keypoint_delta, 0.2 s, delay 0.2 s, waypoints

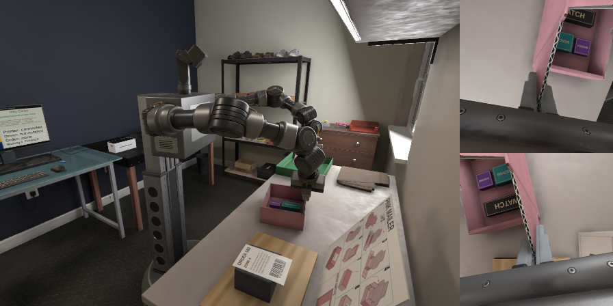R 291 431 787, 17 88 44, 93 0 -37, 2. L 404 433 1103, -16 88 -44, -94 -1 33, 2. Base. Camera 1374, 0 31 95, 100 0 0

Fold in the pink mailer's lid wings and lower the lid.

R496499502510500497501500499 L497498500505501498497501502 B500500500
